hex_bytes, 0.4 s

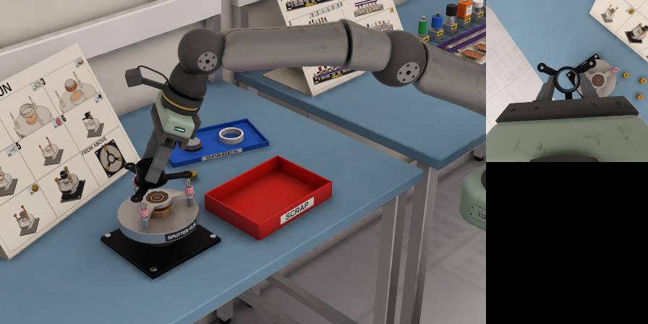R -170 716 1188, -42 90 -10, -22 0 97, 48. Base. Camera 1810, -1 51 86, 100 2 0

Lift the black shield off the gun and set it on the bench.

6E7577B2C800800800A86800800800
